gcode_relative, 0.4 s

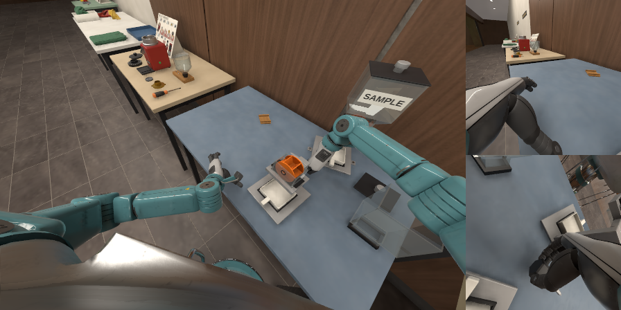R 590 -189 51, 47 1 -88, -79 44 -42, 32, tips 15 24 124, 20 70 125, 4 71 125. L 468 127 59, 54 -39 -75, -64 -77 -5, 96, tips 15 36 106, 21 -130 107, 4 -130 108. Base. Camera 137 21 587, 60 17 -78, 28 -96 0

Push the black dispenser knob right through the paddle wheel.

T1 G91 G1 X0.0 Y-0.2 Z22.2 A0.0 B0.0 C0.0 S17.3
T1 M100 (thumb) 0.6 -1.3 0.3
T1 M100 (index) 0.4 1.1 0.3
T1 M100 (middle) -0.5 1.1 0.9
